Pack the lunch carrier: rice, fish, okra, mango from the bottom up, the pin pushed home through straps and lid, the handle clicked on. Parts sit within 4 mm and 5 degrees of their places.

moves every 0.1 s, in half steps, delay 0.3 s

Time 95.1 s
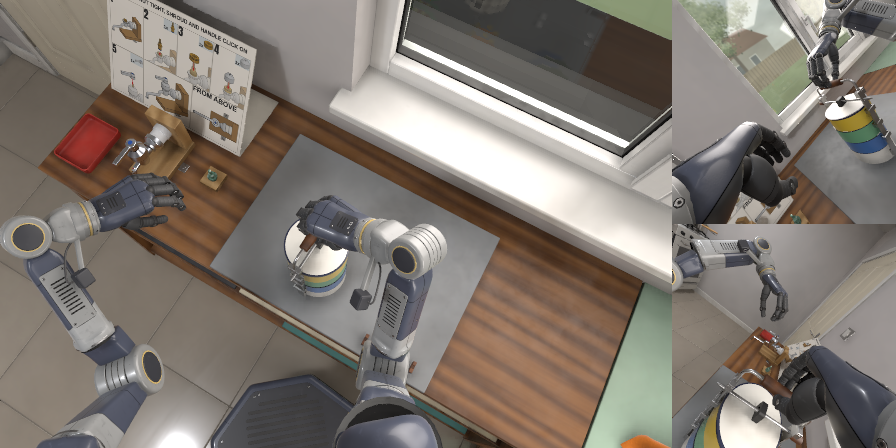C570 R494717320473595518418468547014t515534624i518563625m503563625r487560621l472559609e525741262 L426718333538589524425545452029t515475624i521431626m504431625r488430621l473429609e411734259

hold
hold
R501498497500500500500
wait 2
Rt504537481i502477491
Rt503536482m501489496
Rt501518493i501489497m501495498r500498500
Rt500499500i499500500m500500499r500501500
Rt500498500i499501500m500501500r500502500l500502500
Rt500498500i499503500m500503500r500503500l500504500
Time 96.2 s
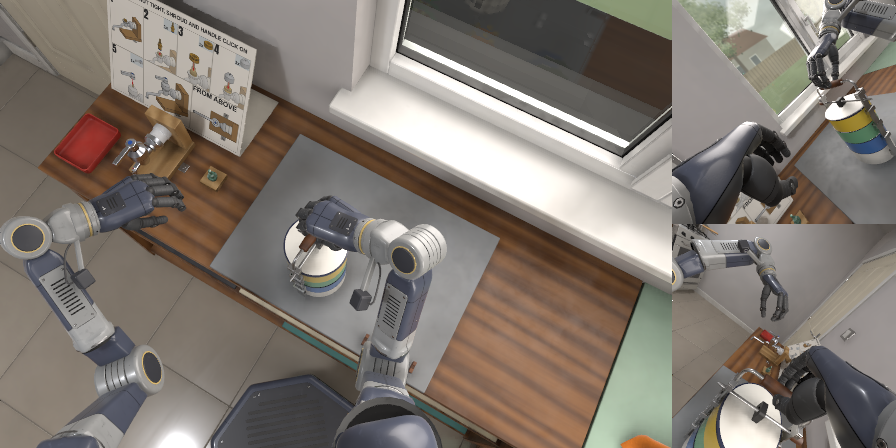C570 R494717320473594518418467546015t515534624i519563626m504563625r487561621l472559609e525741262 L426718332539589524425545452029t515475624i521431626m504431625r488430621l473429609e411734259

Rt500497500i499503500m500504500r500504500l500505500
Rt500490500i500508499m500508500r500509500l500512500
Rt500488500i502509499m500508500r500511500l501512500
Rt500491500i503506500m500505500l500511500
Rt500496500
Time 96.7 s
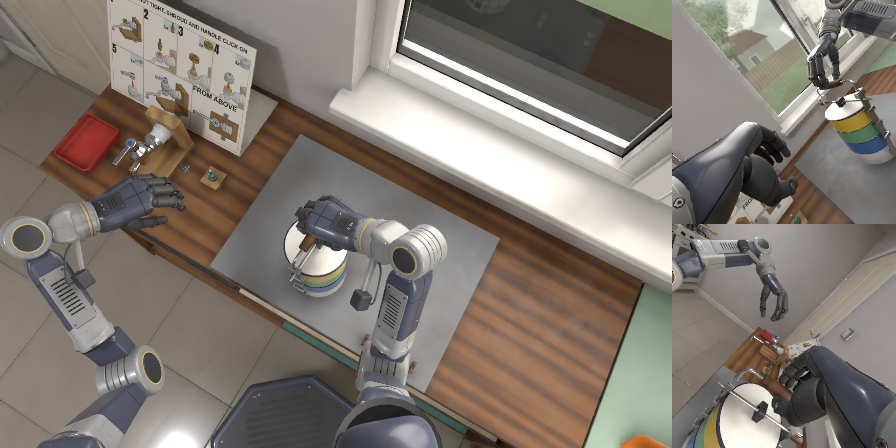C570 R494717320473595518418467547023t515530624i517567626m504568625r487565622l472563609e525741262 L426718332539589524425545452029t515475624i521431626m504431625r488430621l473429609e411734259

hold
R503482497500502500500i501499500
R509456495503504501500i501500500l500501500e523482533
R536454489503510503500t500494500i500506500m500506500r500506500l500507500e546484519
R573476477504518505500i500506500e555496483
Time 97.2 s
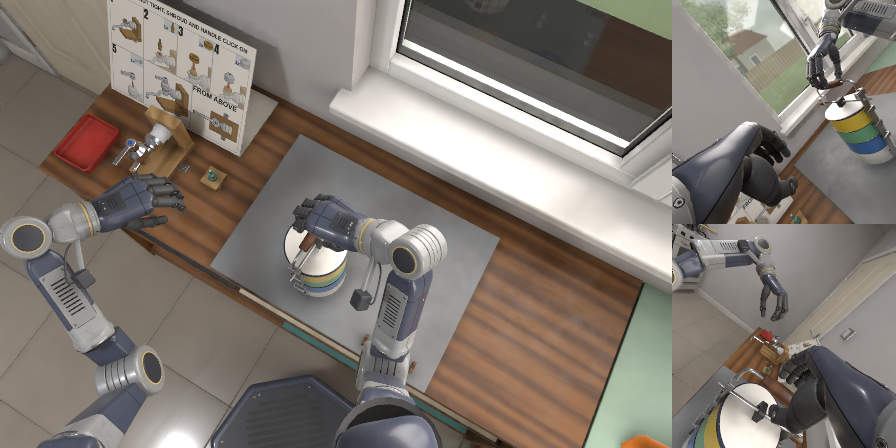C570 R494717320473595518418468547040t515519624i520575626m503574625r487575622l472576609e525741262 L426718332539589524425545452029t515475624i521431626m504431625r488430621l473429609e411734259

R595496470504524507500e551510449
R601510468504526507500e529516439
R599518469504526507500e506516444
R598522472502526506500
R596524472502526506500
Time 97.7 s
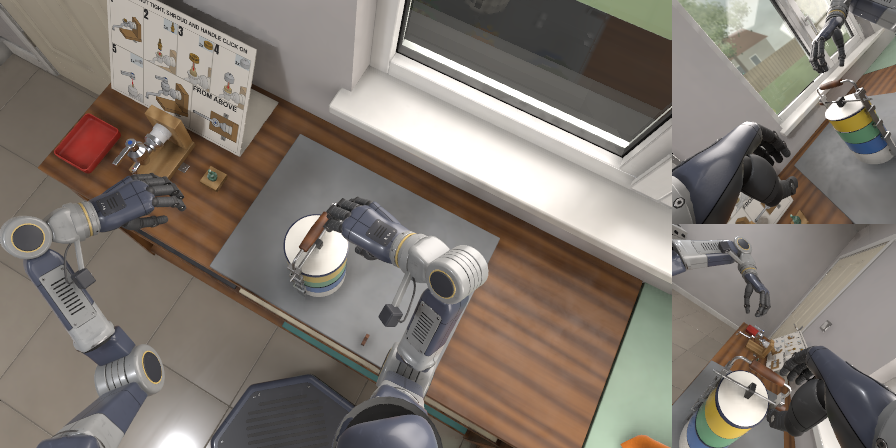C570 R511710316473593526428463558051t515514624i521580626m503580625r487580622l472583609e536740260 L426718332539589524425546452029t515475624i521431626m504431625r488430621l473429609e411734259

R596522472504524505500
R587520475504522505500
R571516478501518504500
R543510484501512502500
R517502493
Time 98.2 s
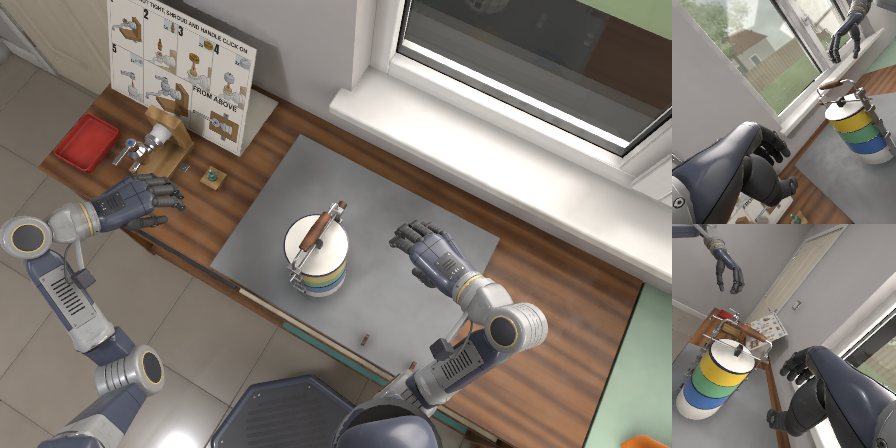C570 R538716309474590536446456572052t515513624i521580626m503580625r487581622l472583609e535744247 L426718332539589524425546452029t515475624i521431626m504431625r488430621l473429609e411734259

hold
hold
hold
hold
hold
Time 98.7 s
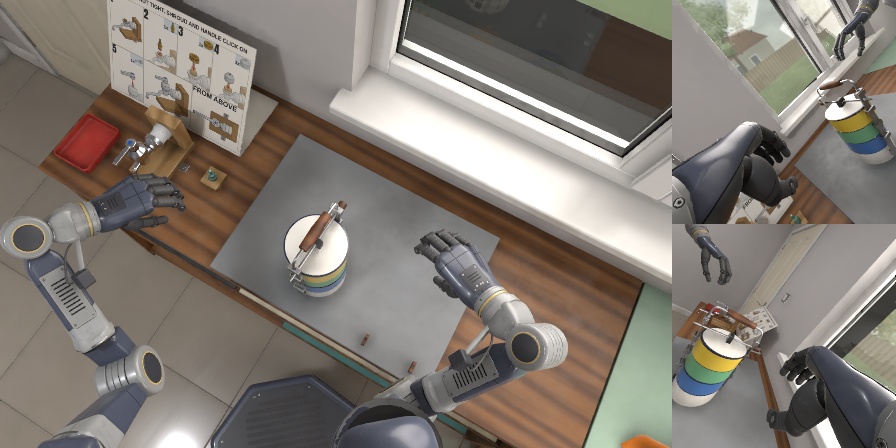C570 R546718306475589538452454575052t515513624i521580626m503580625r487581622l472583609e535744245 L426718332538589524425545452029t515475624i521431626m504431625r488430621l473429609e411734259

R497498497
hold
R497498499
hold
hold
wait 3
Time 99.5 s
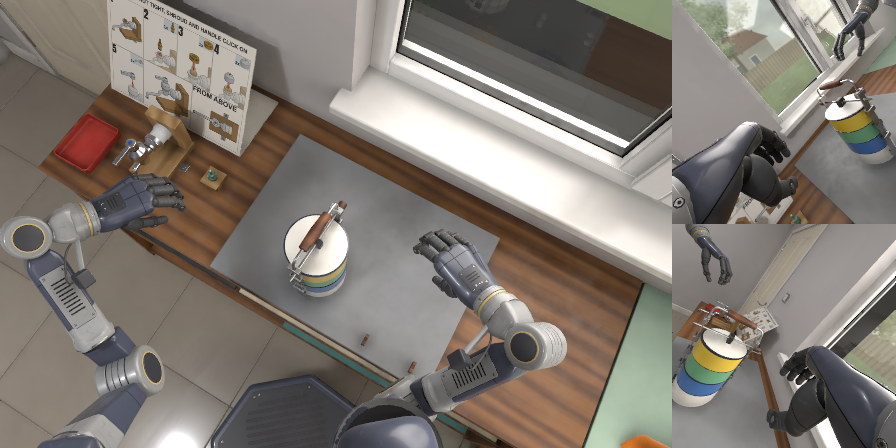C570 R545718306475589538452455575052t515513624i521580626m503580625r487581622l472583609e535744246 L426718332538589524425545452029t515475624i521431626m504431625r488430621l473429609e411734259

hold
hold
hold
hold
hold
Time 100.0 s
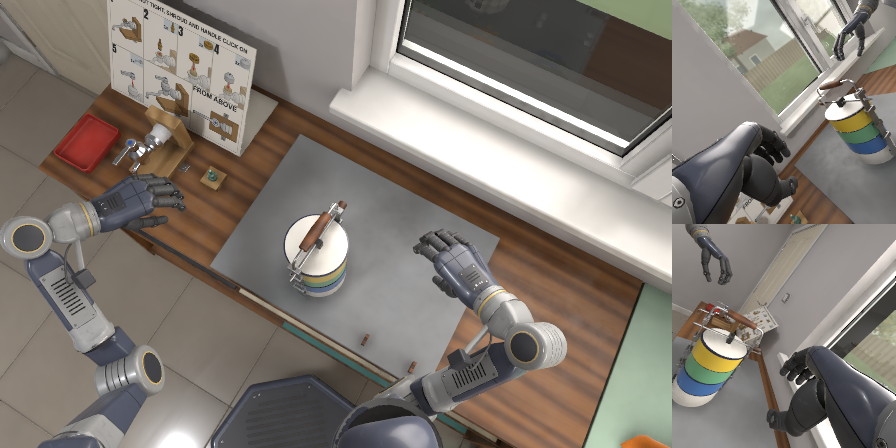C570 R545718306475589538452455575052t515513624i521580626m503580625r487581622l472583609e535744246 L426718332538589524425545452029t515475624i521431626m504431625r488430621l473429609e411734259

done
